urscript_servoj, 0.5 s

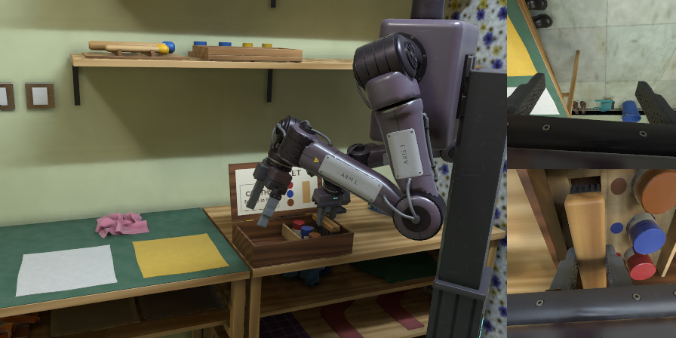R joints -19 31 -20 111 -26 -74 95, 340 -225 77, 19 -15 -97, 61 79 0, 31. L joints -24 2 5 139 -56 -103 94, 335 243 253, 28 26 -92, -69 72 0, 110. Torso joints 915. Base. Camera -199 1181 662, 49 -83 -27, -86 -51 4
servoj([-0.3250, 0.5398, -0.3519, 1.9349, -0.4526, -1.2962, 1.6525]) # right
rq_move(182) # right
servoj([-0.4225, 0.0345, 0.0910, 2.4175, -0.9798, -1.7897, 1.6477]) # left
rq_move(0) # left
set_torso([0.915])
set_base([0.000, 0.000, 0.0000])

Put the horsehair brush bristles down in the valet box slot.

servoj([-0.2763, 0.5840, -0.4540, 1.8467, -0.3657, -1.2185, 1.6560]) # right
rq_move(194) # right
servoj([-0.4234, 0.0350, 0.0908, 2.4184, -0.9801, -1.7894, 1.6486]) # left
set_base([0.000, 0.000, 0.0001])
